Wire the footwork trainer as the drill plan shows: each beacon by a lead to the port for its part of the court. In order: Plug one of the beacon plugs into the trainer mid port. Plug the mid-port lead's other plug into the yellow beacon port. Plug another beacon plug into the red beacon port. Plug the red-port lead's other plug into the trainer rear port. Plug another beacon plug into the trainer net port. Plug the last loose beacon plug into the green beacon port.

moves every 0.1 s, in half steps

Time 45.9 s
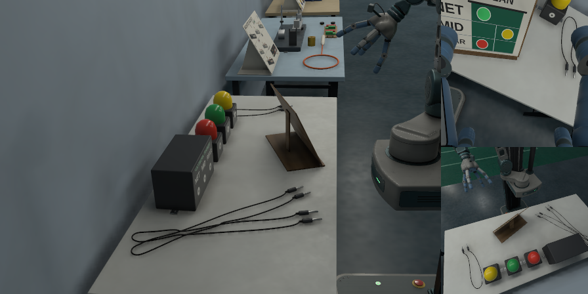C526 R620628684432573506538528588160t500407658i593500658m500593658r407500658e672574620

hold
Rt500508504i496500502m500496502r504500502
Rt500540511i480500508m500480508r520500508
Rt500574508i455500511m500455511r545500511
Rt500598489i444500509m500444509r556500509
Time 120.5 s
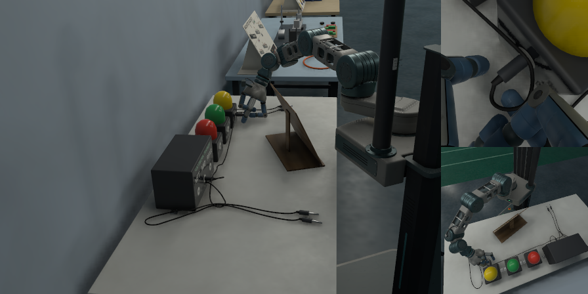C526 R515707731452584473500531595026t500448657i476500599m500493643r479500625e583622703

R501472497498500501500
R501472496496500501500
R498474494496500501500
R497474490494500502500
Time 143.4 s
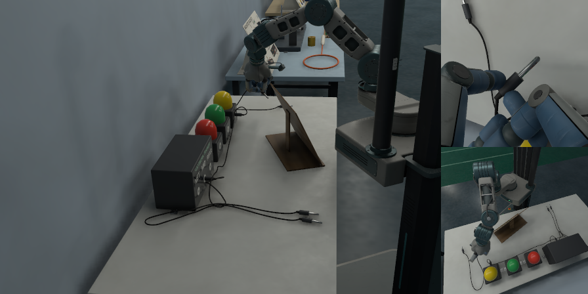C526 R530677730503592539414522455004t500473656i476500599m500496644r479500625e583587672

R450462459497554530500e492500481
R453466458495552531500
R457472457495552531500
R463478455494554529500
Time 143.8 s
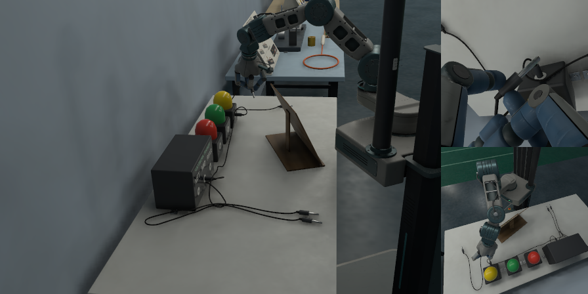C526 R520670721497593537400500492004t500473656i476500599m500496644r479500625e582586668

R468488451492554530500
R473494448491554530500
R481502447490554528500
R486508442490554528500
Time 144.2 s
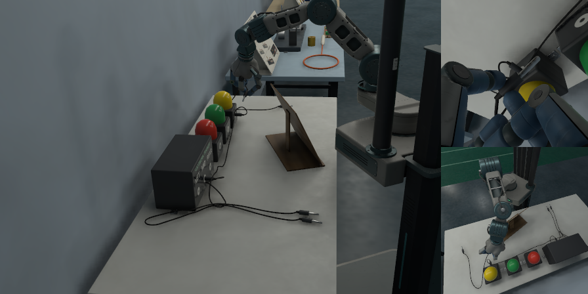C526 R515669709491594533407480531004t500473656i476500599m500496644r479500625e583584665

R489516438490554528500
R493518437487554527500
R495522437486554528500
R497524436485554526500
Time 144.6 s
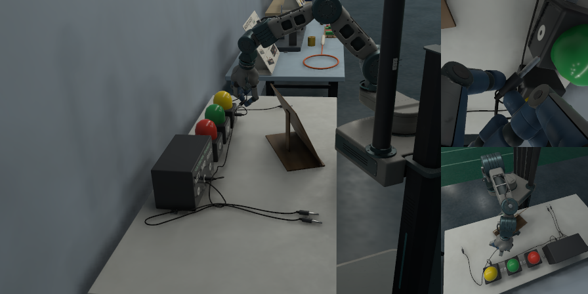C526 R513674696485594530432468566004t500473656i476500599m500496644r479500625e585583661

R499524435485554526500
R496524432485554526500
R497528430484556524500e508506479
R498534427482554524500
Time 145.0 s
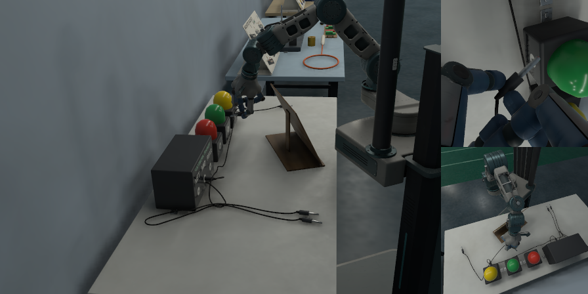C526 R512679681479594527470467590004t500473656i476500599m500496644r479500625e587583656

R497544421482554524500
R494554412482554522500
R490570407481548520500
R489576409484540517500
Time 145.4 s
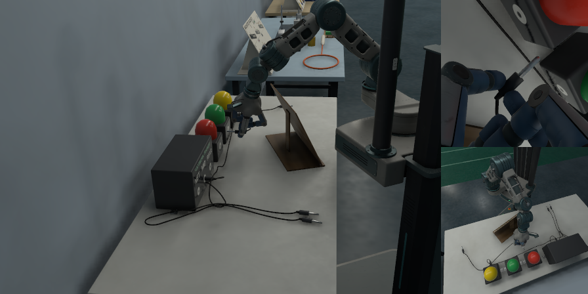C526 R510692662474594524510478597004t500473656i476500599m500496644r479500625e584586649

R492568427489528512500
R494552445492518507500
R497528471
R498508492499502503500
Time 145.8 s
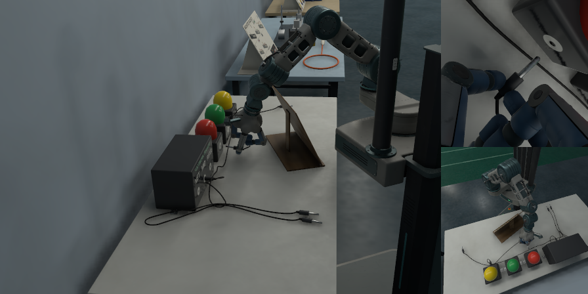C526 R509701653473593523522483596004t500473656i476500599m500496644r479500625e578591643

hold
hold
hold
R489494505494500487500
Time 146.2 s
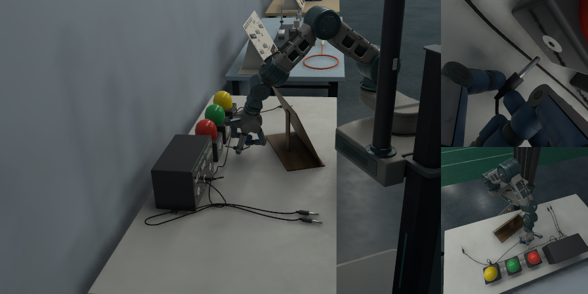C526 R509701653473594522522483596004t500473656i476500599m500496644r479500625e579591643

R476488510490502474500
R468488510490500476500
R467492508495500485500
R476498505499500498500
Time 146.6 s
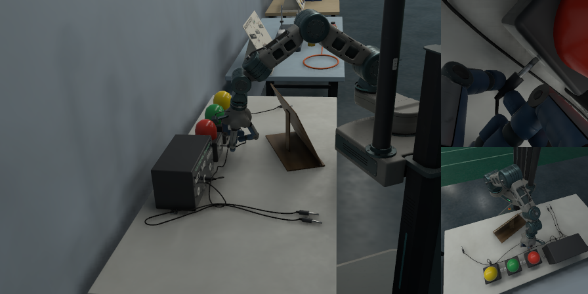C526 R503699654487598517520485597004t500473656i476500599m500496644r479500625e571594646

R484502503503500510500
R490502503505500515500
R492498502505500517500
R490498503505502517500
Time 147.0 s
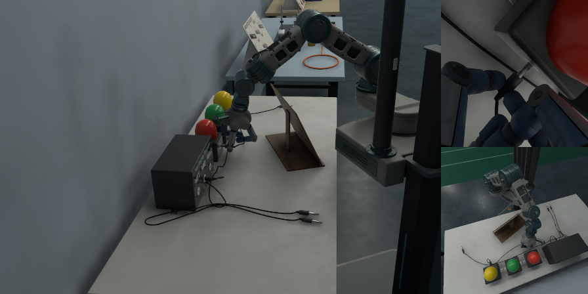C526 R501700655478595520521484596004t500473656i476500599m500496644r479500625e572594645

R490494503505502517500
hold
hold
hold
Rt500499501m500500501
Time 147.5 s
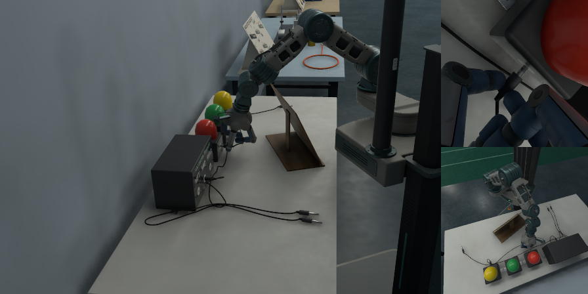C526 R500699655473594522522484596004t500473656i476500599m500496644r479500625e574594644

Rt500497502m500513508
Rt500497503
Rm500513508
R500500500t500501501m500513506
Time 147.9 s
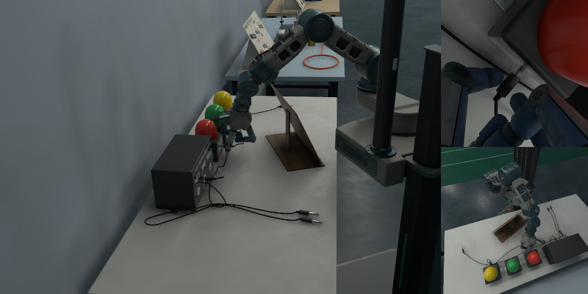C526 R500699655472593522523484596019t500469659i476500599m500507652r479500625e574593644

Rt500502499m500512505
Rt500502498m500508503
Rt500502497m500503501
Rt500503497
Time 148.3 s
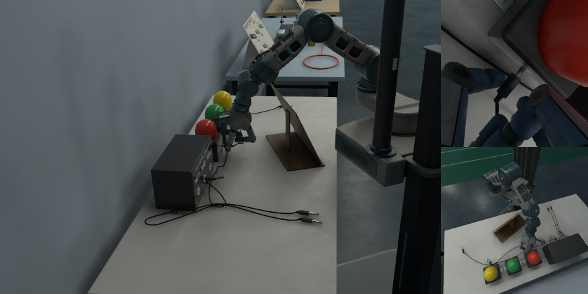C526 R500699655472593522523484596028t500471658i476500599m500518656r479500625e574593644

Rt500503497
Rt500503498
Rt500502500
Rt500502502
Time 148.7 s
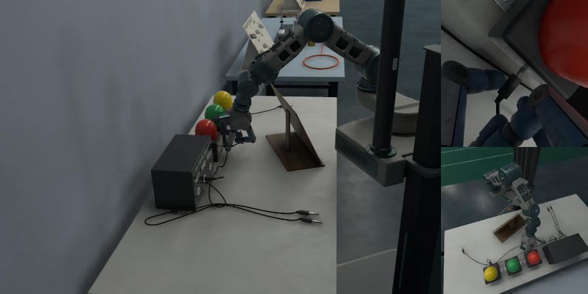C526 R500699655472593522523484596027t500472656i476500599m500518656r479500625e574594644

R502498499t500501503
R509498495502494506500t500501503
R517500488501488510500t500500502
R522500485502486512500t500499500
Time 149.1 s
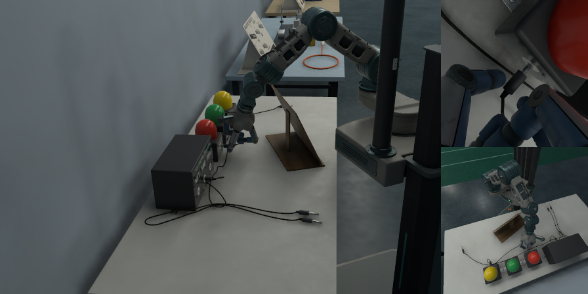C526 R502699654466592522518484597026t500473660i476500599m500518656r479500625e576592644

R521500485501488510500t500499498m500500501
R512498490500492506500
hold
Rm500500501
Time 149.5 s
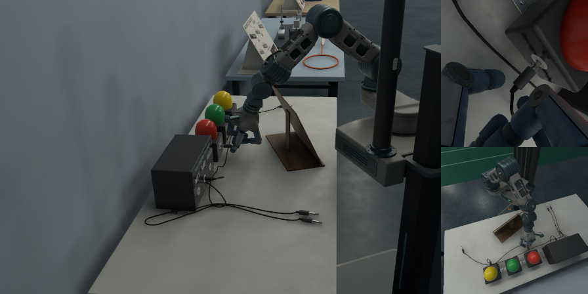C526 R504699652462590520514484598027t500472658i476500599m500518657r479500625e580590644

hold
Rt500510500m500494500
Rt500509502m500486493
Rt500509502m500486493
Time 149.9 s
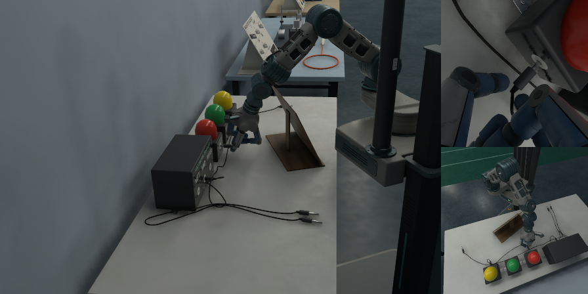C526 R504699652462590520514484598011t500480659i476500599m500510655r479500625e580590644

Rt500512498m500486492
Rt500513496m500488493
Rt500517494
Rt500517494m500489493
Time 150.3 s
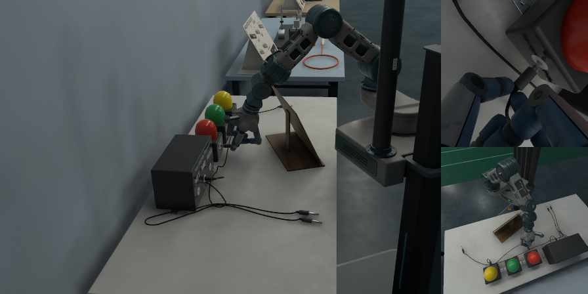C526 R504699652462590520514484598000t500487659i476500599m500506652r479500625e580590644

Rt500518492m500488492
Rt500521488
R501500502t500524485
hold
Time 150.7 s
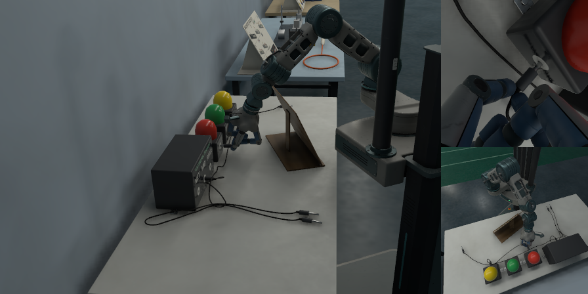C526 R504699651462590520514484598000t500489659i476500599m500507653r479500625e580590644

Rt500524485
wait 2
R495498504
R489496504
R483494505
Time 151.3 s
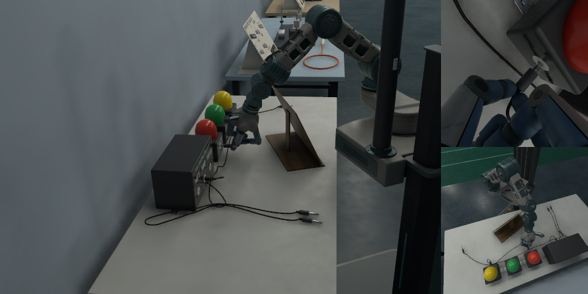C526 R503699651463591520514484598000t500490658i476500599m500508653r479500625e580591644

R480494508
R476494512
R473494513
R469492509
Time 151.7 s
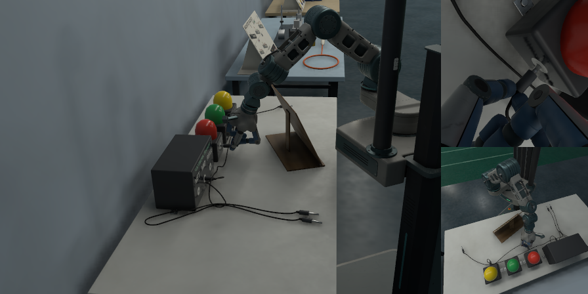C526 R502699652464591519513484598000t500490658i476500599m500508653r479500625e578591644

R468490504t500507495
R466488504t500510492
R469488508t500512491
R474486510t500517488
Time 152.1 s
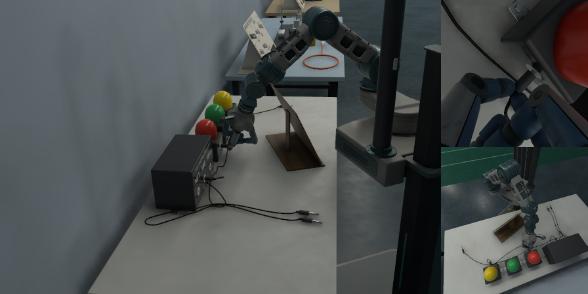C526 R500699652464591520514484598000t500487658i476500599m500506652r479500625e577592644

R478486515t500522486
R476490518t500521488
R478492517
R477494513
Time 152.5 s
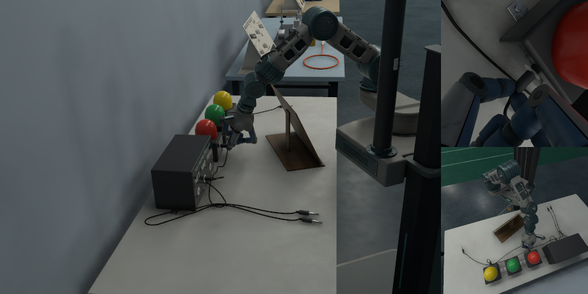C526 R500699652464591519513484598000t500487657i476500599m500506652r479500625e577592645

R476494510
R477492507
R477490507t500511497
R485492507t500514496
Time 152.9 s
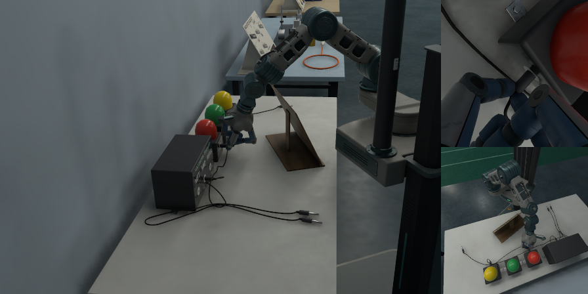C526 R499699652464591519513484598000t500488658i476500599m500507652r479500625e576592644

R495496504
R501502502t500519491
R505504503t500523486
R506504505
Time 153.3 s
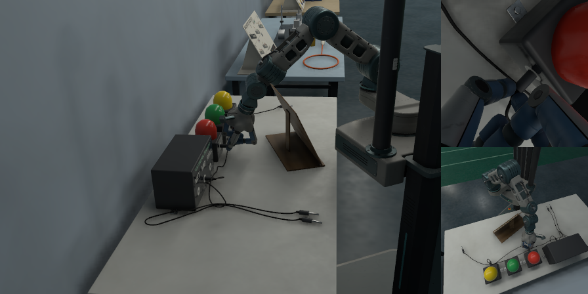C526 R500699652462590520514485598000t500489659i476500599m500508653r479500625e577592644

R506502505
hold
hold
Rt500500499m500490495
